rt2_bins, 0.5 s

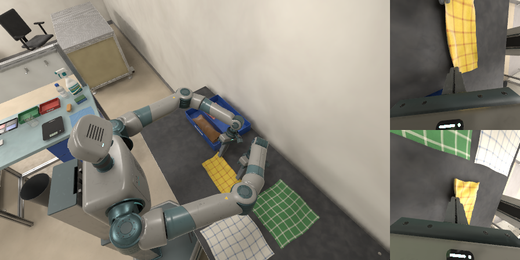R 605 -39 43, -47 -8 -88, -86 -15 48, 2. L 574 145 43, -47 -8 -88, -86 -16 48, 2. Base. Camera 320 -497 1150, 12 63 -77, 93 -35 -13

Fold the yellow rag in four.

0 138 130 118 127 136 128 255 138 130 118 126 136 128 255 128 128 128
